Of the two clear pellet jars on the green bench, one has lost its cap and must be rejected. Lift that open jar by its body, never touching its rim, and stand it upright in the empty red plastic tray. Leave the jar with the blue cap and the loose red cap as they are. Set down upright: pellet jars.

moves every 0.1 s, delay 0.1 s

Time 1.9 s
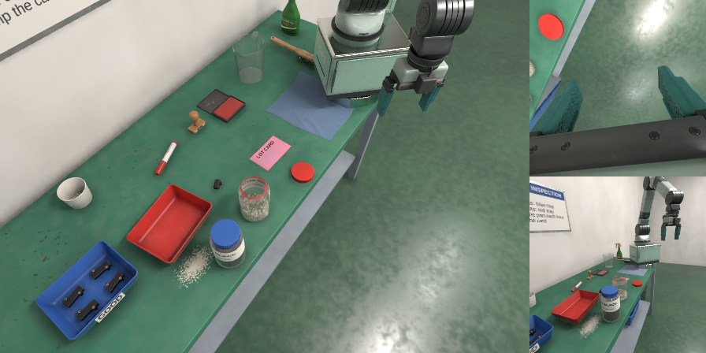C556 R582646396500600500599500516094e577543465

hold
R490506497500494504500
R475515492499486510500
R462524488500478516500
R454530486501473521500
R451532485503471523500
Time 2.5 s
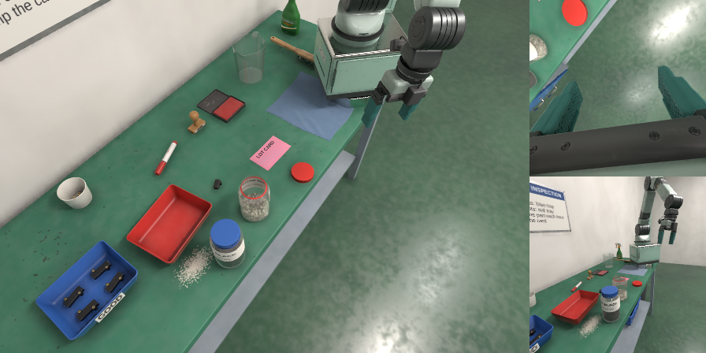C556 R573651393488599499593512533094e577545460

R449533484505470523500
R449532484508471524500
R450532484510472524500
R450532484512473525500
R451532485513475525500
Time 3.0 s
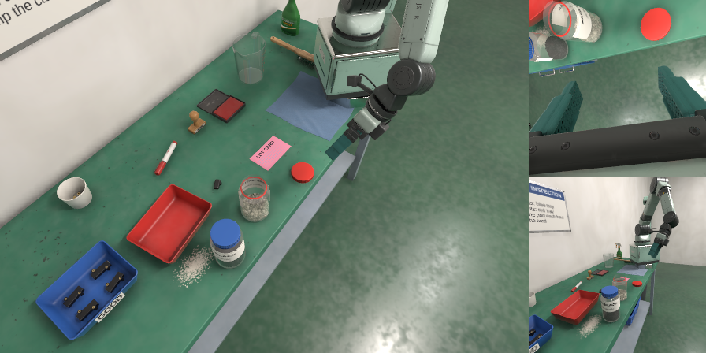C556 R546669384449585493550537579094e582556443

R451533485515476526500
R452533486517477526500
R454534487519479526500
R455536487521481526500
R464531489518485522500
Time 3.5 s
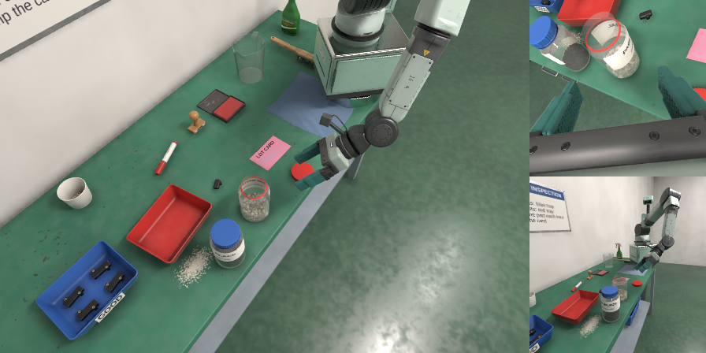C556 R521686377420559488500520598094e592580423

R473525493515489518500
R486515496509494511500
R495507499
R499501500500499501500
hold
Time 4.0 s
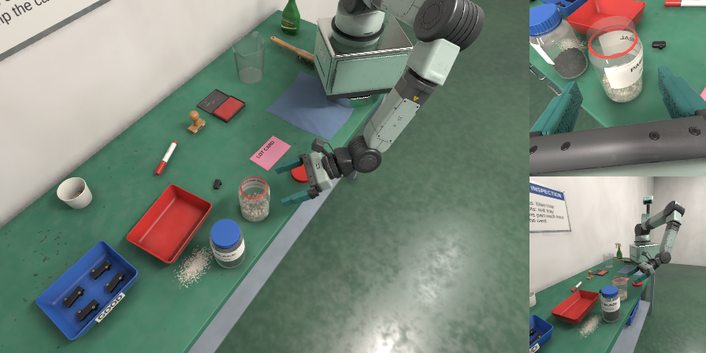C556 R512695374411543486484500599094e596602414

R500500500
hold
R493503498
R481508497
R470513496
R466516495
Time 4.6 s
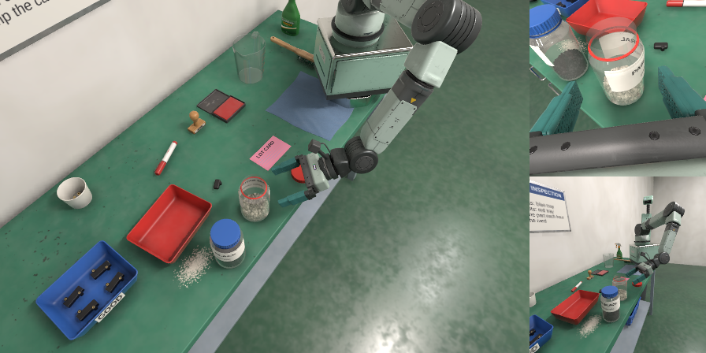C556 R510696374411542485484500599094e594604413

R467515494
R472513495
R480510497
R485507498
R491504498
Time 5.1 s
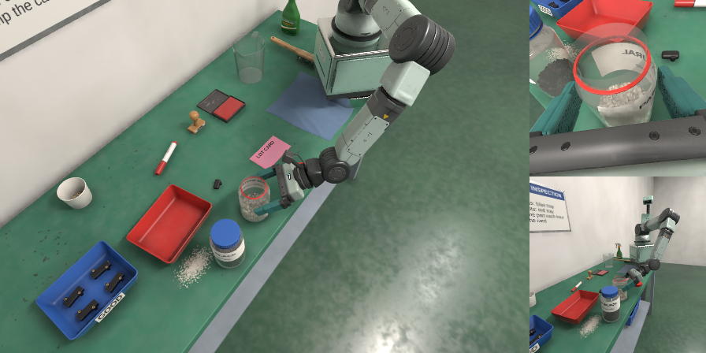C556 R494703371411542486484500599094e584613409

R494502499
hold
R499501500
R500501500500500500480
hold
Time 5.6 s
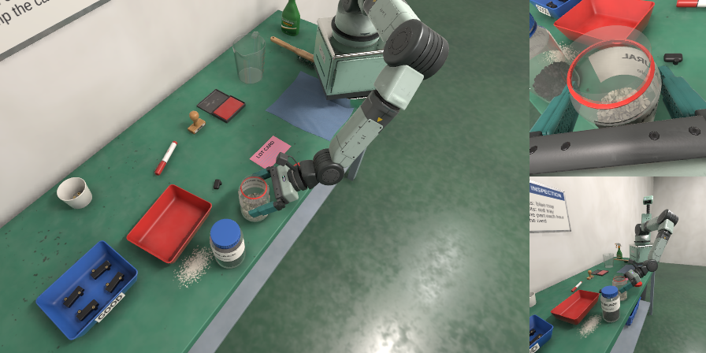C556 R491705371411543485484500599094e582615408

hold
hold
hold
hold
hold
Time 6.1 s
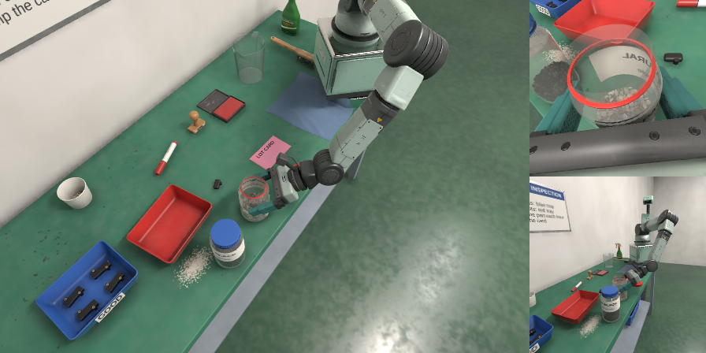C556 R491705371411542485484500599086e582615408

R500492499500498500500
R499483499500496500500
R497470498500495500500
R493462496500493500500
R484455494500492501500
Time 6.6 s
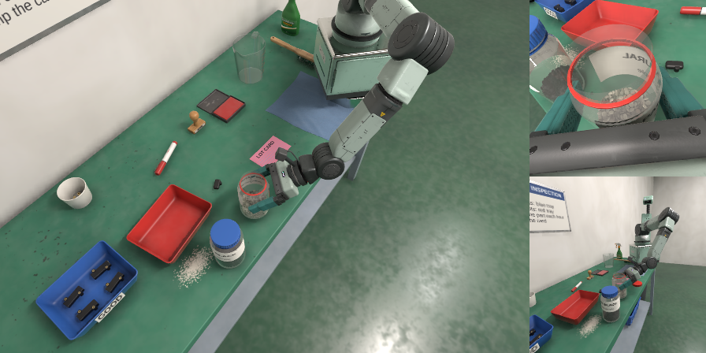C556 R490699370412543481479500598086e585610409

R475455492500492501500
R466460490500493500500
R457467488500493500500
R451477487500494500500
R449485486500495500500
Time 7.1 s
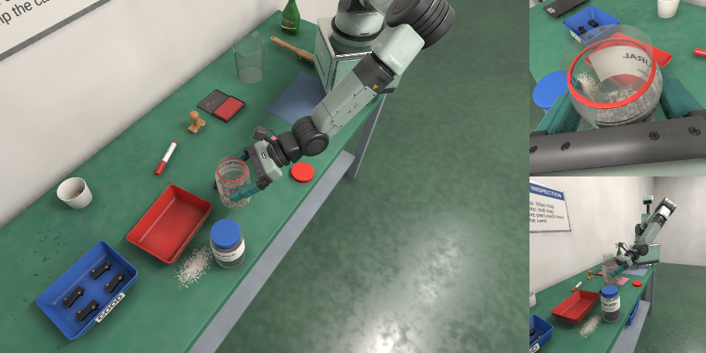C556 R476678366415542470467500594086e577597413

R447492485499496500500
R446498485499496500500
R447506485
R450512486500498500500
R459522488
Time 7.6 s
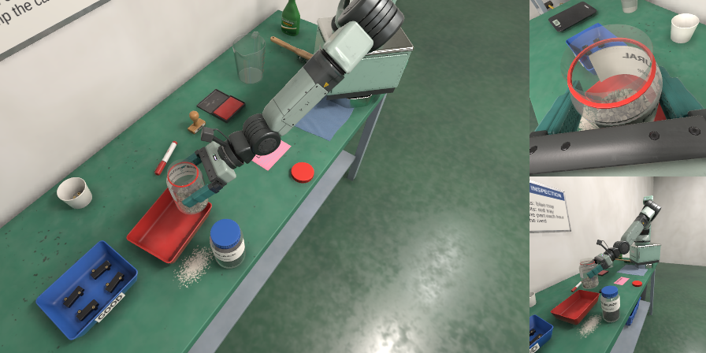C556 R449675358417542464460500592086e554601413

R468525492500499501500
R480527494
R488523496
R496515497
hold
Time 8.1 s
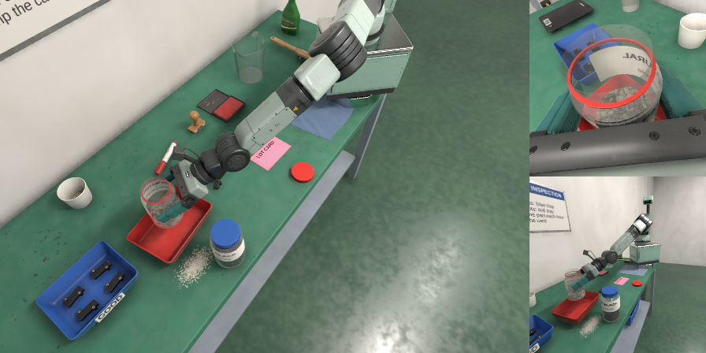C556 R434686355417542463459500591086e542620413

hold
hold
hold
hold
hold
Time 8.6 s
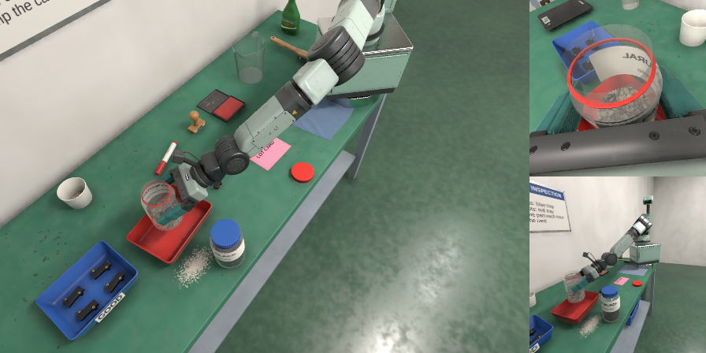C556 R434688354417542463459500591086e542622413

R500509500e500508500
R500519500e499517500
R501527500e498523500
R500527500e498524501
R500524500e498522501
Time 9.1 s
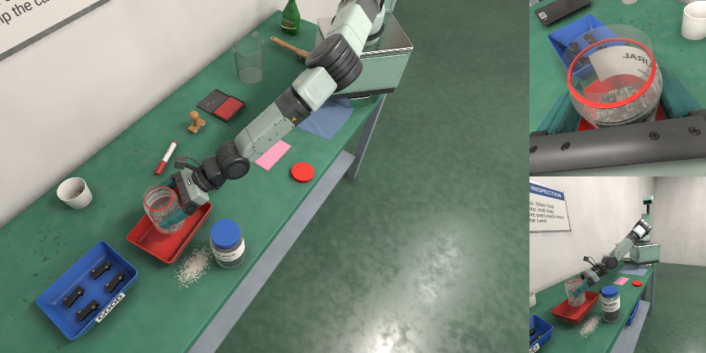C556 R434693354417542463459500591086e542627413

R500519500e498519502
R500512500e499512501
R500508500e499508501
R499504500e499505501
R500502500e500503500
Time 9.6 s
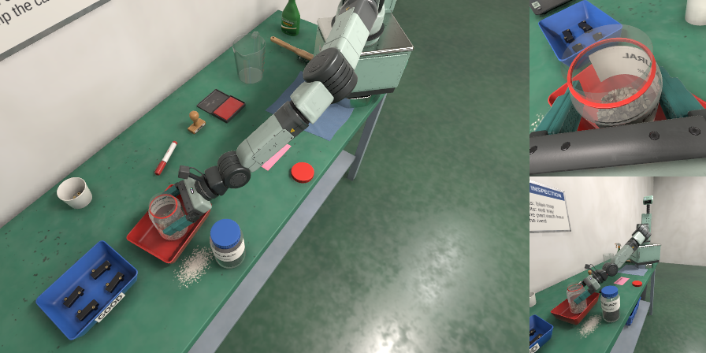C556 R434703354417542463459500591086e541636414

R500501500e500501500
hold
hold
R500500500
R500501500500500500510
hold
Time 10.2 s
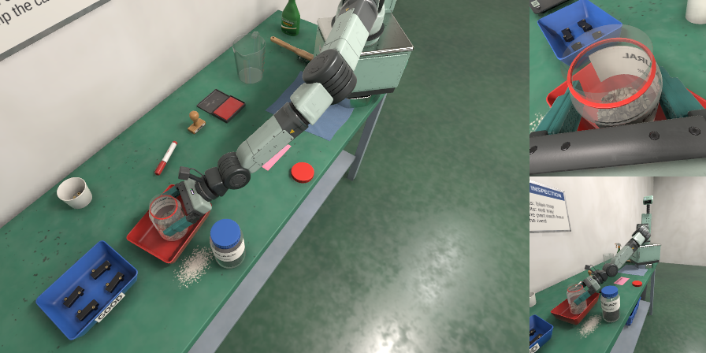C556 R434704354417542463459500591086e541637414

hold
hold
R501500501
R507496504
R515490507
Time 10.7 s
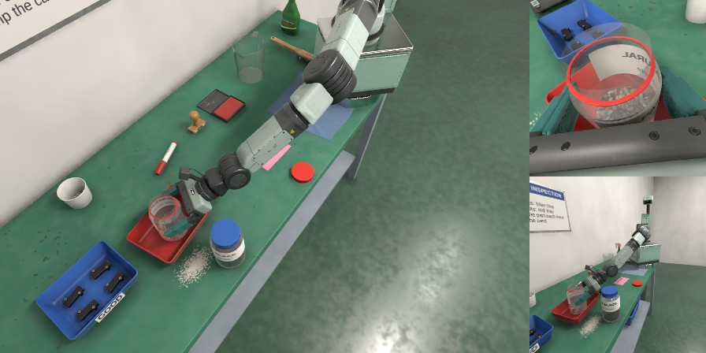C556 R434704354417542463459500591094e541637414

R527479512
R536469515
R538460515
R534457514
R525458512e524453505
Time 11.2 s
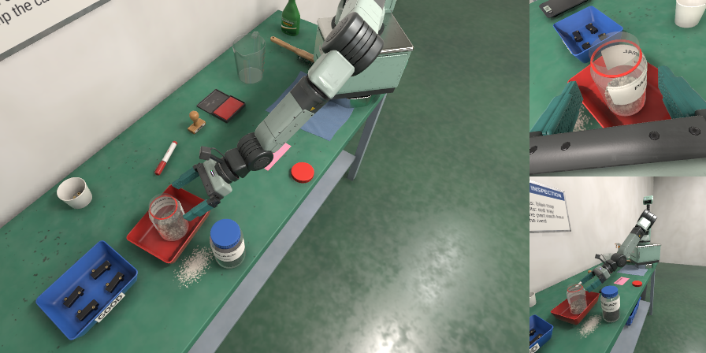C556 R449690361417542463459500591094e549613412

R517466509e518465506
R507480505e510482504
Re504493501
hold
hold
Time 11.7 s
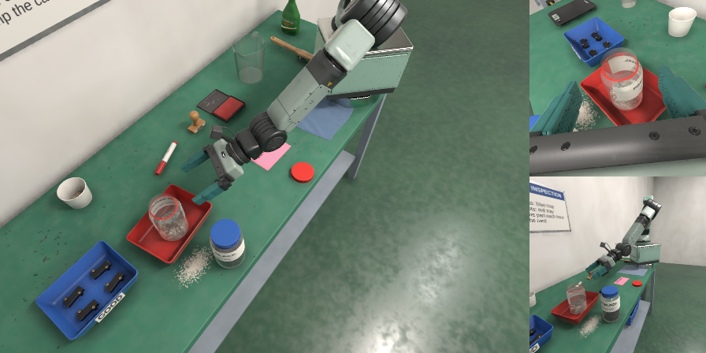C556 R456678364417542463459500591094e557598414

hold
R500500500
hold
hold
hold
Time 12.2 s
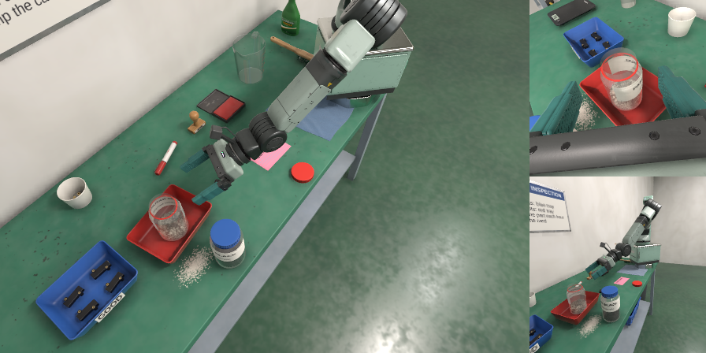C556 R455678364417542463459500591094e557598414

hold
hold
hold
hold
hold
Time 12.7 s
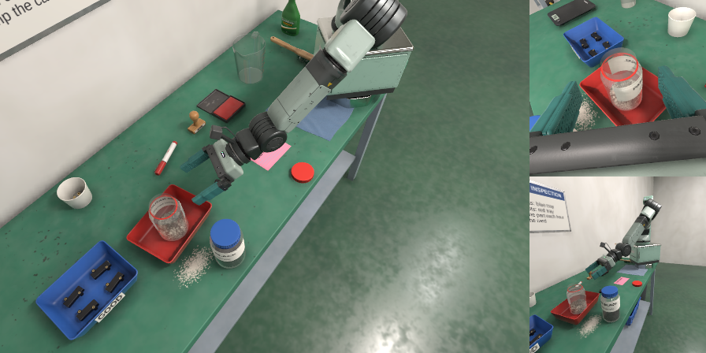C556 R455678364417542463459500591094e557598414

done
